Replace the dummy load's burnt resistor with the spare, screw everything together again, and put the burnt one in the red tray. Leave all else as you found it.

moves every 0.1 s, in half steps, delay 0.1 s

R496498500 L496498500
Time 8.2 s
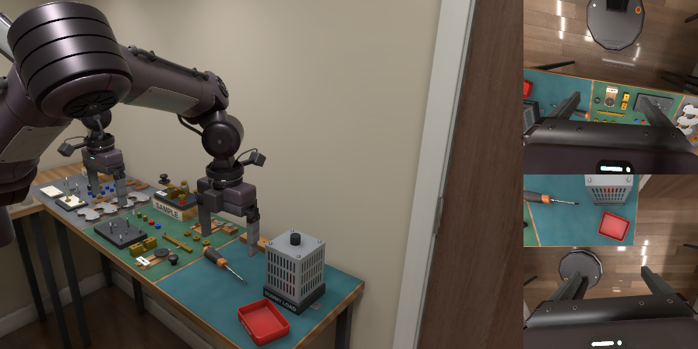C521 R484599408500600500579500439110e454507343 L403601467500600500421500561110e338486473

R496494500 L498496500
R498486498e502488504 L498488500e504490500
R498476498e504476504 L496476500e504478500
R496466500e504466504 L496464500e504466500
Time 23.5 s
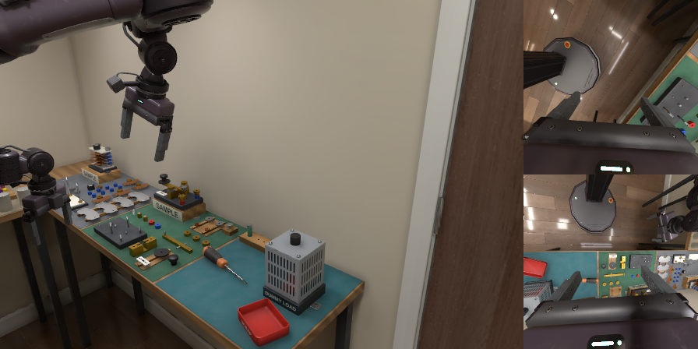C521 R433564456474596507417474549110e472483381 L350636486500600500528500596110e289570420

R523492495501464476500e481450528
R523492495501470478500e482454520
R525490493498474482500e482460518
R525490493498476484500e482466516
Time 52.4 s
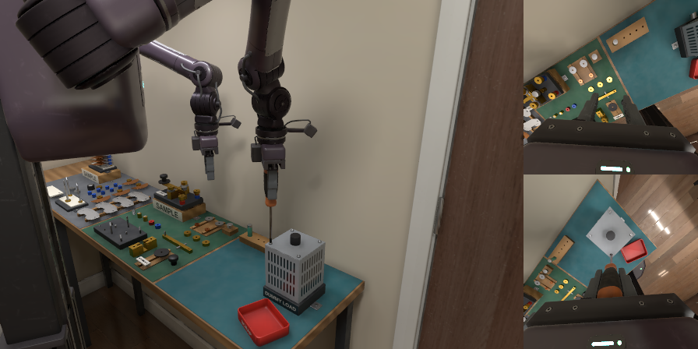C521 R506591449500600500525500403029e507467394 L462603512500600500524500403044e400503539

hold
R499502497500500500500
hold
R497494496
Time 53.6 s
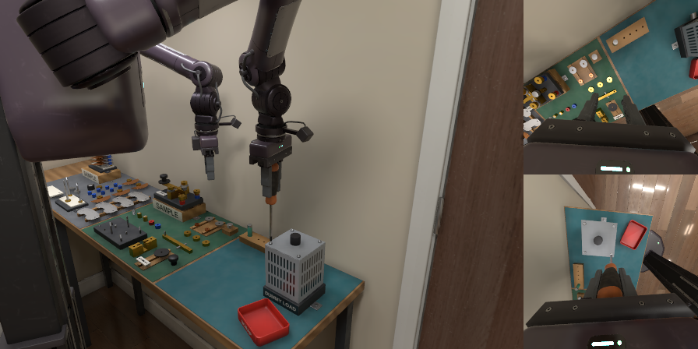C521 R506590448500600500430500428029e515475388 L462603512500600500524500403044e400503539

R497498496500606500500
R497498496500604500500
R497498496500604500500e511528492
R498498495500606500500
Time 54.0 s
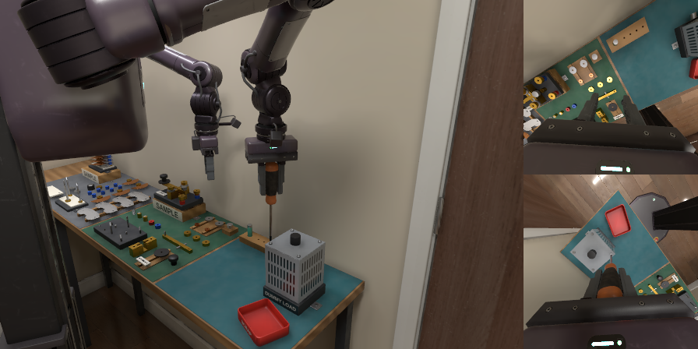C521 R506590448500600500400500501029e518482384 L462603512500600500524500403044e400503539

R497498496500606500500
R496500495500606500500
R497500496500606500500
R497498498500606500500e504528500
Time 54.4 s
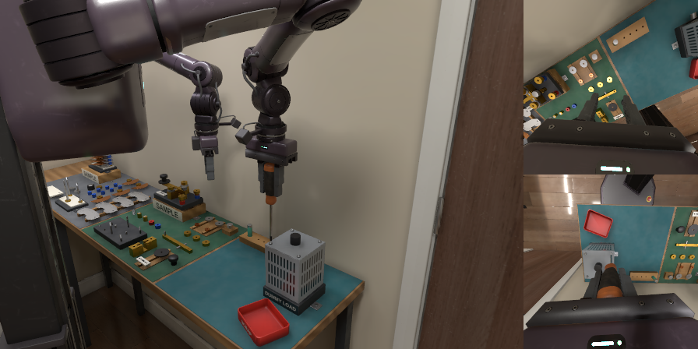C521 R506590448500600500433500574029e521490381 L462603512500600500524500403044e400503539

R497498498500606500500e500510504
R497498498500606500500e499504506
R497498498500604500500e497498505
R497498496500604500500e498498503
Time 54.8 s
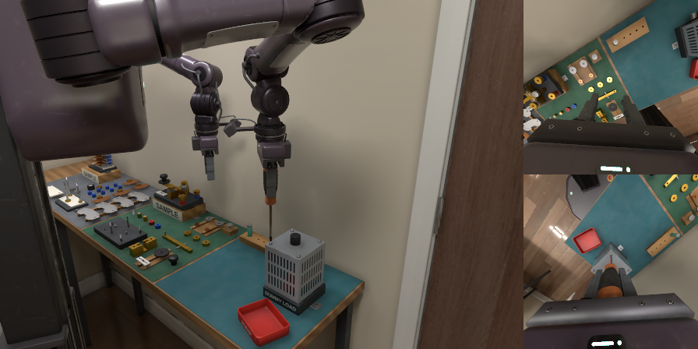C521 R506589448500600500508500600029e521491382 L462603512500600500524500403044e400503539

R497498496500606500500e499502506
R498498499500606500500e499504506
R498500499499606502500e499502506
R498498499499606502500e499500502
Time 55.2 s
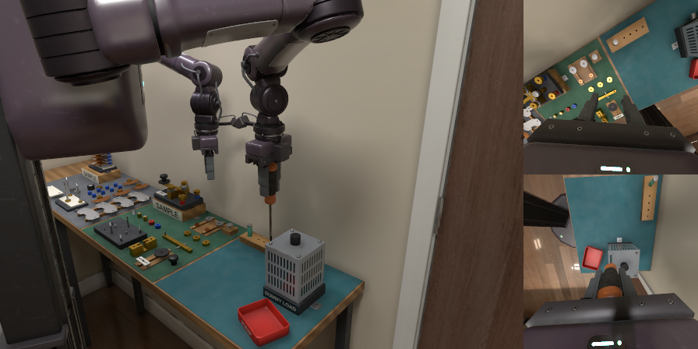C521 R505590448500600500578500563029e521492382 L462603512500600500524500403044e400502539

R498498499500598500500e499500502
R497498496500560500500
hold
R499500497500504500500
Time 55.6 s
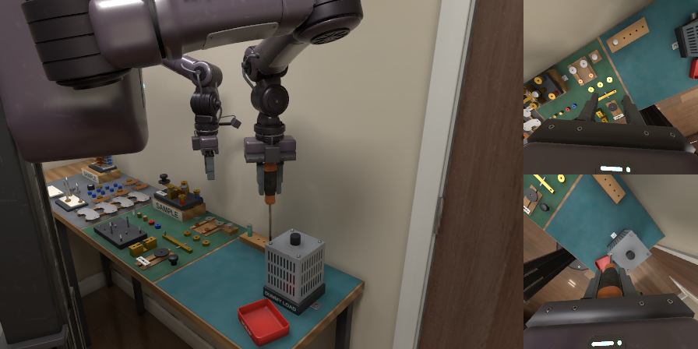C521 R505590449499600500599501510029e521492382 L462603512500600500524500403044e400503539

hold
R499498497
R497498496501498498500
R497506496501496498500
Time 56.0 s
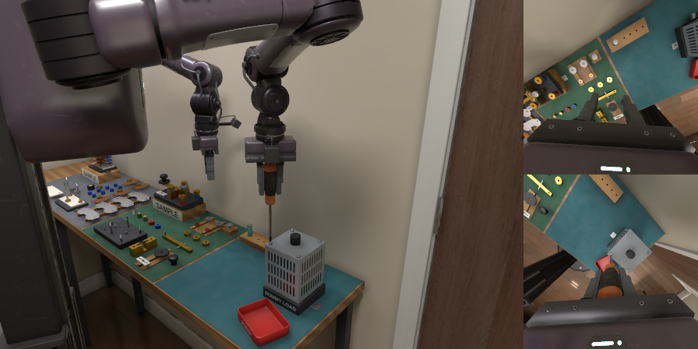C521 R506590449500600500600500509029e521492382 L462603512500600500524500403044e400503539

R497512496500488500500
R497508496500452500500
R498502495500414500500e492476514
R498502495500396500500
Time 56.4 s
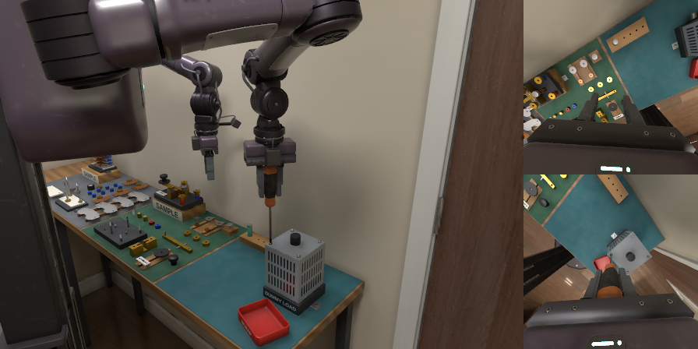C521 R505591449500600500594500535029e521490383 L462603512500600500524500403044e400502539

R498502495500394500500
R498502495500394500500e487470516
R498502495500394500500
R498502495501394498500
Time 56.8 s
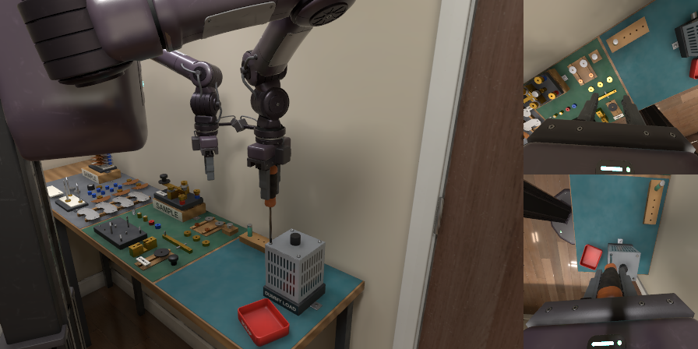C521 R506591448500600500539500592029e518483385 L462603512500600500524500403044e400503539

R498502495501394498500e482468520
R500502496500396500500
R499502497498396499500
R499502497498394499500e475470525
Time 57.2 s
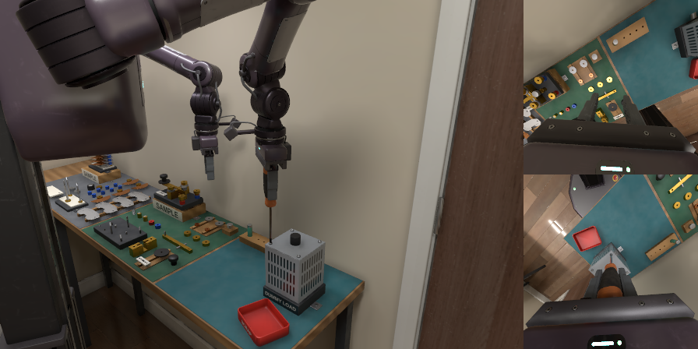C521 R506591448500600500460499592029e515476388 L462603512500600500524500403044e400502539

R500502496500394500500
R500502496501394498500e486486513
R500502496501394498500e491494511
R499502497500394500500e495498509
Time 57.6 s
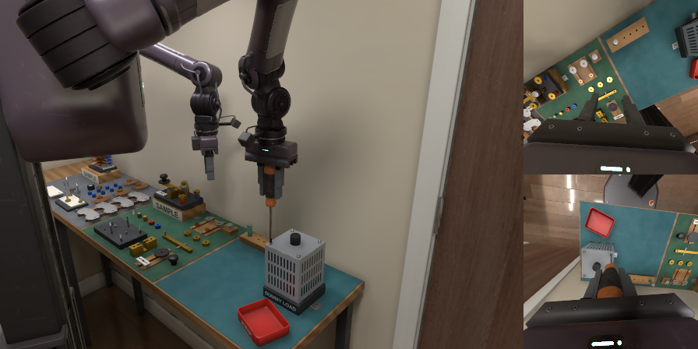C521 R506591448500600500406500533029e511471391 L461603512500600500524500403044e400503539

R499502497500396500500e502508505
R499502497500394500500e503510504
R499502497500394500500e500506504
R499502497501396498500e499506506
